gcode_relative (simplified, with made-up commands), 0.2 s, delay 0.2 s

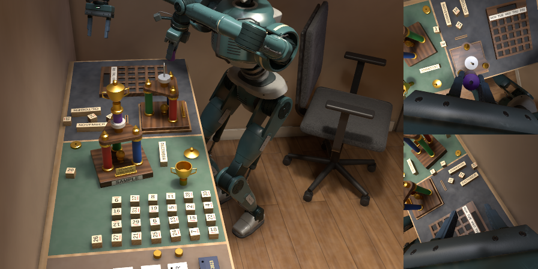R 469 -403 274, 36 31 -88, 65 -76 0, 62. L 365 -35 310, 12 -22 -97, -87 -50 0, 30. Base. Camera 1368 1315 1202, -53 -60 -60, -77 63 4

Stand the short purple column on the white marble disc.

T2 G91 G1 X0.6 Y-0.3 Z-0.3 A-0.3 B-0.1 C-0.1 S0.0
